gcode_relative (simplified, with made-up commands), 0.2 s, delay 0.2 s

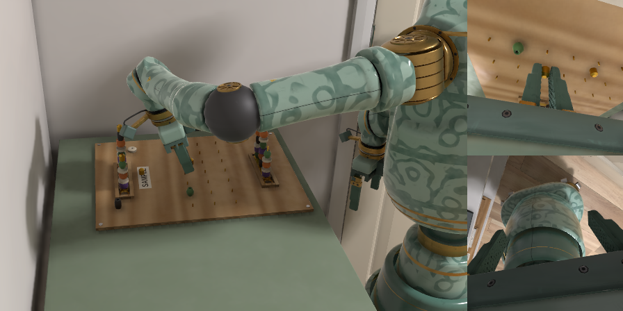R 229 -60 715, 0 0 -100, 0 -100 0, 110. L 475 342 898, -23 -24 -94, 73 -68 0, 11. Base. Camera -252 1215 1583, 49 -71 -50, -81 -59 3

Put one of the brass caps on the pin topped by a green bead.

T2 G91 G1 X-30.4 Y-35.1 Z15.4 A0.0 B0.0 C0.0 S0.0
